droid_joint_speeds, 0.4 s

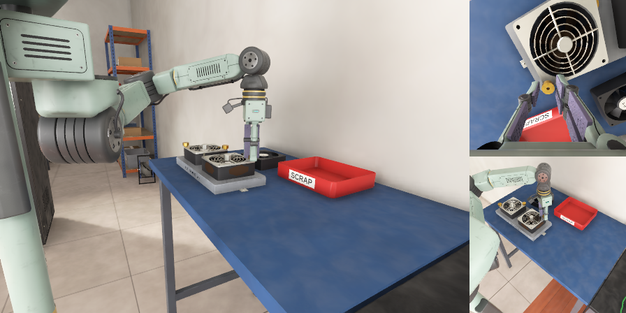R joints -52 103 73 117 70 99 152, 628 -64 90, 0 -1 -100, 65 76 -1, 29. Torso joints 578. Base. Camera 95 -542 255, 68 70 -24, 72 -69 1

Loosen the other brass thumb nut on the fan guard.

[0.01, 0.02, 0.01, -0.01, -0.02, 0.00, -0.08, 0.89, 0.000, 0.000, 0.000, 0.000]
